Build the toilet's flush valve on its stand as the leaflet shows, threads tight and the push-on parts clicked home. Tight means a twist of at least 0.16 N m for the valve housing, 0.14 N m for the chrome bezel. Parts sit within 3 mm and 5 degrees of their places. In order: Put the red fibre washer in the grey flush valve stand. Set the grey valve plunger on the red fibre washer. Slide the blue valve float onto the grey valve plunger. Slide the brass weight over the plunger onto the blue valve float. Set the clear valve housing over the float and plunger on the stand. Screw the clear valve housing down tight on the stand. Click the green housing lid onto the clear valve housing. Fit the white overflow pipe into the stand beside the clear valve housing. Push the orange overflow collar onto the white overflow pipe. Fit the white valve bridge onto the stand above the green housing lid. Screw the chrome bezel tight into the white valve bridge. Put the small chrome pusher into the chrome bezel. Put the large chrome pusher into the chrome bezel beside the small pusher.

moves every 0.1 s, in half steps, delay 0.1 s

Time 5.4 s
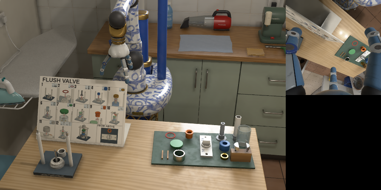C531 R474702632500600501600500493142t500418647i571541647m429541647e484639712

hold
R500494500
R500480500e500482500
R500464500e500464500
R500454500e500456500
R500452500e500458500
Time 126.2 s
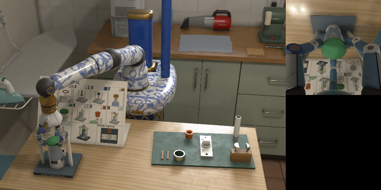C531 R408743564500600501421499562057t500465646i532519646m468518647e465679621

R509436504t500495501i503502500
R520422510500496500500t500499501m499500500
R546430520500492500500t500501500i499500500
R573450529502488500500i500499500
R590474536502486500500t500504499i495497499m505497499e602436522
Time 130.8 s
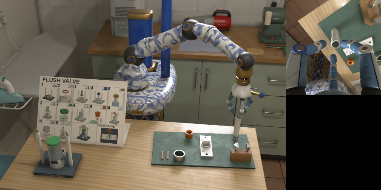C531 R606740608500600500409500458037t500473646i523513646m477513647e557666672

R495520493
R497520496
R500518498
R500516500
hold
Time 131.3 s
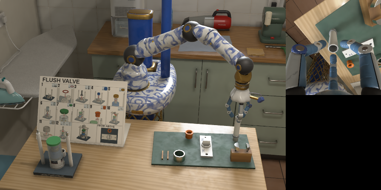C531 R605745606500600500409500458037t500473646i523513646m477513647e557668671

hold
R500500500
hold
Rt500503500i498499500m503498500
R502500500t500505500i496498500m505497500
Ri496498500
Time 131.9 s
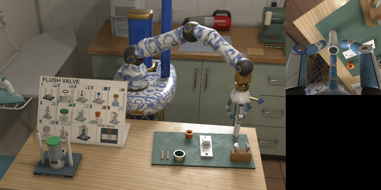C531 R605746606500600500409500458036t500474646i523513646m477513647e558668671

R502500498t500505500i496498500m505497500
Rt500505500i496498500m505497500
R500500500t500505500i496497500m505497500
Rt500505500i496497500m505497499
Rt500501499i499499499m503499498
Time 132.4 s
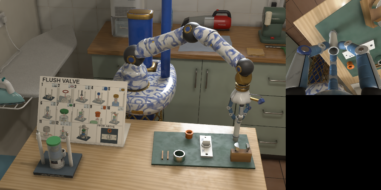C531 R605746606500600500409500458022t500481647i517510647m484509648e558668671

R500496500t500513493i484491490m518490489
R500480500t500524485i470483478m531482477
R498462500t500532479i463479468m538478466
R494450499t500530480m537478467
R485446497500498500500t500528482i466481472m534479470
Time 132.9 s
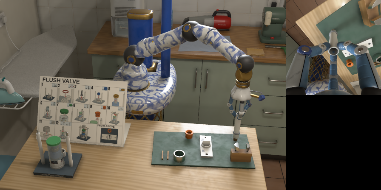C531 R605742606500600500409500458017t500484645i516509645m487508646e557667671

R450458493500492500500t500522487i471484480m528482478
R414476486500486500500t500521488i473485481m527483480e468448516
R395490483502484502500t500523487i471483479m529482478e464450513
R389496484500484502500t500526484i468482475m532480473e459450510
R387498483500482502500t500528482i465480471m535479469e456452506
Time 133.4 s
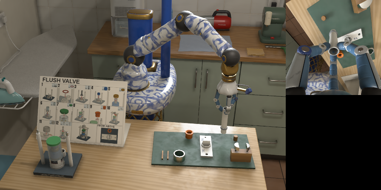C531 R586733603501600500414501449018t500484645i515509645m486508646e549656674

R387498483500482502500t500530481i464479469m536478467
R387498483500482502500
R387498483500484502500
R385498483500484502500
R385498483500482502500
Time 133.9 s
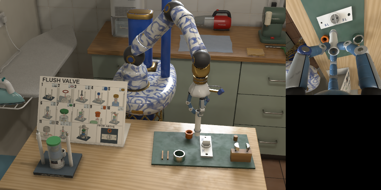C531 R556733599501600500424501435017t500484645i515509645m486508646e536644673

R387498483500482502500e459478489
R387498484498484502500e461484489
R389500484498484502500e459486485
R387498483500482502500e460488481
R387498483500482502500
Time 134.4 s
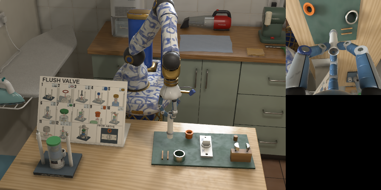C531 R526733595501600500436500423017t500484645i515509645m486508646e524637670

R387498484500482502500
R387500484500484502500
R387498484500484502500
R389498484500482502500
R389498484498482502500e469506467
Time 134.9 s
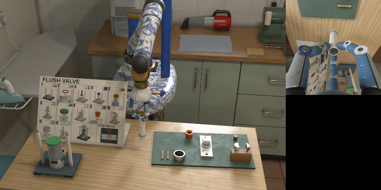C531 R498733591501600500448501415017t500484645i515509645m486508646e513636663

R387500484498482502500e471510465
R387500484500482502500
R387498484500484502500
R388498486500484502500
R390500486498482502500
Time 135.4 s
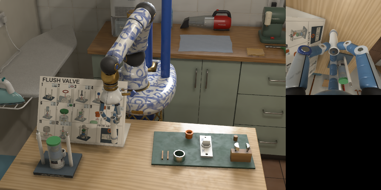C531 R465732587500600501464501407017t500484645i515509645m486508646e503638653

R387500484498482502500
R387498484500482500500
R390498486500482500500e445532455
R390500486498482502500
R392500486498484502500
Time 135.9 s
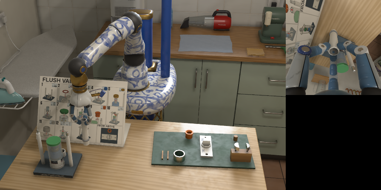C531 R435732583501600501481501402017t500484645i515509645m486508646e488645641

R393500485498484502500
R402502488500484502500
R433510490500490500500
R464520494498494500500
R487514498t500527482i466481472m534479470
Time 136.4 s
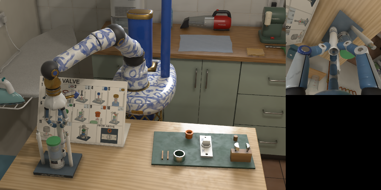C531 R411734579501600501493501400017t500484645i515509645m486508646e470656634

Rt500525485i469483476m531480475
R500500500t500521488i473485481m527483480
hold
hold
R502508500
R502516500
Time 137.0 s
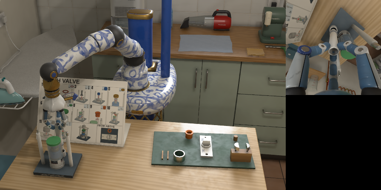C531 R410735579500600500494500400018t500484645i515509645m486508646e469657633

R502518500
R500516500
R500522502
R500528502
R500526500
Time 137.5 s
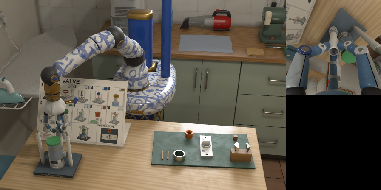C531 R410740579500600500494500400018t500484645i515509645m486508646e469658632

R500518500
hold
hold
R500502500t500524486i470482477m531481475
Rt500527483i467480473m534480471
Rt500530481i464479469m537478467
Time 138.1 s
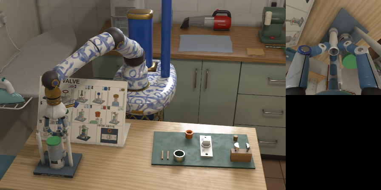C531 R410744579500600500494500400017t500484645i515509645m486508646e469659631

R500508500
R500516500t500529481e505510493
R500522500
R502526498
R500524500
hold
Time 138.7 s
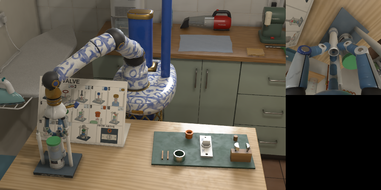C531 R410745580500600499494499400017t500484645i515509645m486508646e469660631

hold
R500514500
R500504500
R500500498
R500500500
R500500500
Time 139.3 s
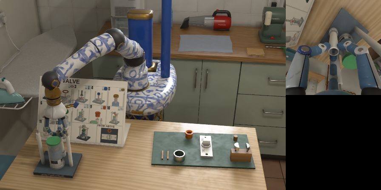C531 R410745580500600500494500400017t500484645i515509645m486508646e469660631

hold
Rt500525485i470482477m532482474
Rt500521489i474484482m528484480
Rt500516492i479488488m522487486
Rt500506497i492495496m508495496
R500502500t500500499i499500500m500500499
Rt500499500i500501500m499500500
R500504500t500499500i501501500m499501500
Rt500499500i501501500m499501500
R500498500t500495500i504502500m495503500
R502482500t500493500i506503500m494504500
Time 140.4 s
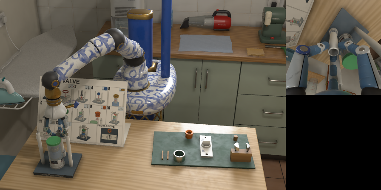C531 R410745579500600500494500400024t500480646i517511646m483509647e469660631

R510466498t500496500i503501500m497502500
R538460495t500497500i503501500m497502500
R565466490t500498501
R589488487m498501500
R600510489500502500500t500498500i502501500m498501500
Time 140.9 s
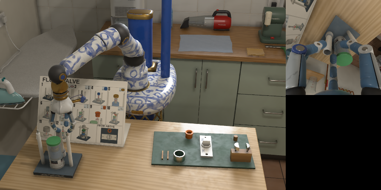C531 R420737578500600500494500400036t500474646i522513646m478513647e474655634

R603518497t500499500e565478512
R603518507t500499500m499501500e564476518
R605518519e560472527
R603518528t500499500i501500500m499501500
R599518530
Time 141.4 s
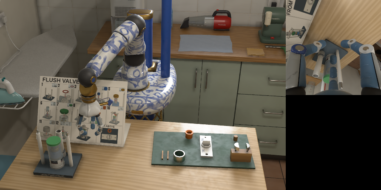C531 R448742580499600500493500400040t500472646i524514646m476514647e492648639

R600520532t500499500i501501500
R600520532502502498500t500499500m499500500
R602518532t500499500i501501500m499501500
R600518532t500499500
R600518534t500499500i501501500m499501500e541488535
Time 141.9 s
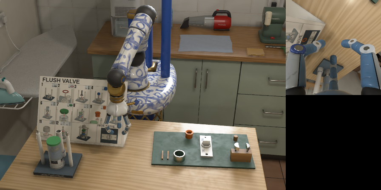C531 R476747588499600500493500400043t500471646i525515646m475515647e504641650

R602518534t500499500e543492533
R602518532t500499500i501500500m499500500e538494531
R602518532t500499500e534496530
R600518534500500498500t500499500i502500500m499500500e534498528
R602518534t500499500
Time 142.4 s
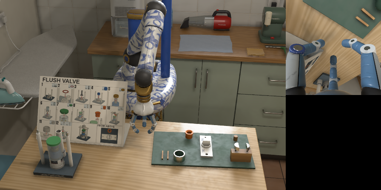C531 R503752597499600500493500400045t500469646i526515646m474515647e514638659

R602520532t500499500i501501500m499501500
R600520532t500499500m499501500
R600518534502502498500t500499500i501501500m499501500
R602518534t500499500
R600518534t500499500m499501500
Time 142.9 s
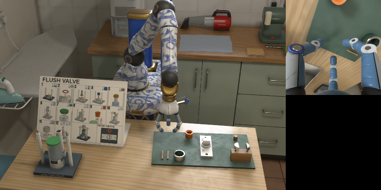C531 R530758606499600500492500400049t500468647i528516646m472516647e525639666

R595518531t500499500e543516522
R585518529m499500500e543518521
R559522520
R530524509
R511516502
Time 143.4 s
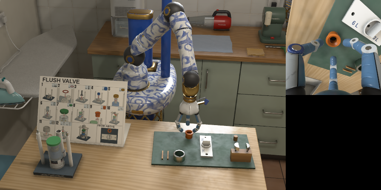C531 R551763613499600500492500400050t500467647i528516646m471517647e536644671

R500506502
hold
hold
R502512502
R503524504
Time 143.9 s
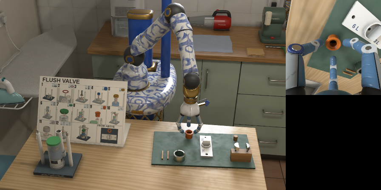C531 R552765614500600500492500400050t500467647i528516646m471517647e537645670

R502528502
R500526502
R500522500
R500518500
R500510500
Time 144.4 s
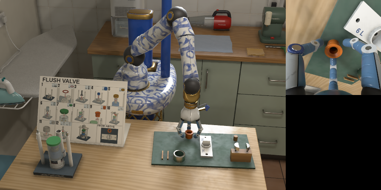C531 R552772614500600500492500400050t500467647i528516646m471517647e539648667

hold
R498500500
hold
R500500500t500503500i498499500m503498500
Rt500505500i496498500m505497500
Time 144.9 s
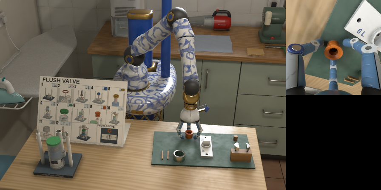C531 R552773614500600500492500400050t500467647i528516646m471516647e539649666

Rt500505500
R500502500t500505500i496498500m505497500
Rt500505500i496498500m505497500
Rt500505500i496498500m505497500
Rt500505500i496498500m505497500
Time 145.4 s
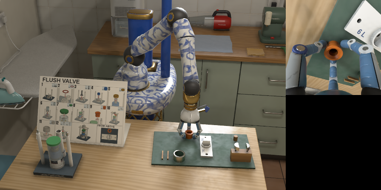C531 R552773614500600500492500400035t500475646i523514646m478512647e539649666

Rt500505500i496498500m505497500
Rt500499500i496497500m501500499
R500498500t500512495i486491493m516491492
R498496500t500524487i472483481m530483479
R489488498t500529483i467482475m534480474
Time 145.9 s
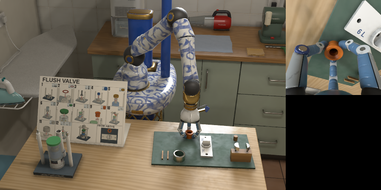C531 R552773614500600500492500400027t500478646i520511646m482510646e539649666

R476478492t500523488i473486483m528483481
R450474483i473486483
R424474474m527483481
R407474469
R402472467e458482483
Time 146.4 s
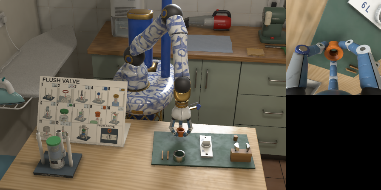C531 R539767610500600500492500400026t500479646i519511646m483510646e533645665

R400470468
R402472467500498502500t500524487i471485481m529482479
R400472466t500527484i468483477m532480475
R400472466t500529482i465481473m535479471
R400470468t500531481i464480471m536478469
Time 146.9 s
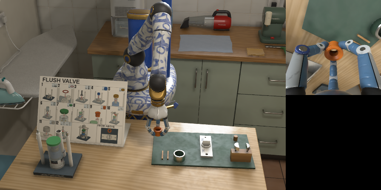C531 R513759601501600500493500400025t500480646i519511646m483510646e520640660

R400470468t500530481
R402472467e469502477
R402472467
R402472467t500525486i469483478m531480476
R400472468t500521489i473485483m527482481
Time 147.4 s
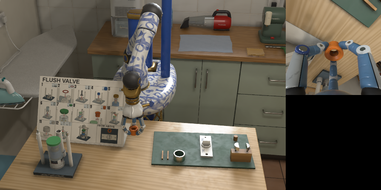C531 R486752592501600500493500400025t500480645i519511645m483510646e510640654

R400472468500498502500
R403472469
R403472469
R402470467
R403472469e461524467
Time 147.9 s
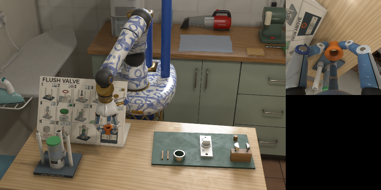C531 R460744583501600501494501400026t500480645i519511646m482510646e498643645

R403472469e459528465
R402472476t500523488i472484481m529482480
R399472484498498502500t500526485i468482477m532480475
R397472495t500529483i465480473m535479471
R399472503t500530481i464480471m537478469
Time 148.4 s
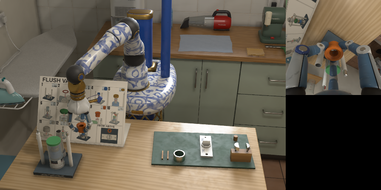C531 R433736577500600501494501400025t500480645i519511645m483510646e485650637

R404472510
R415478514
R439494511
R467512506
R486512503
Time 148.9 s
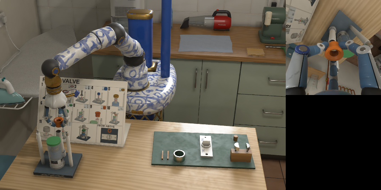C531 R411732579500600500494500400025t500480645i518511645m483510646e470655635

hold
hold
hold
R502512500
R502524500e504510489
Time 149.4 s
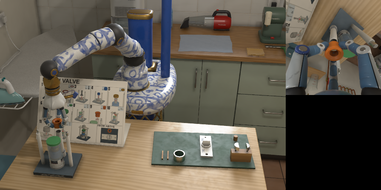C531 R410733580500600500494500400025t500480645i518511645m483510646e469656634

R500528500
R500524500
R500520502
R500516500
R500516498
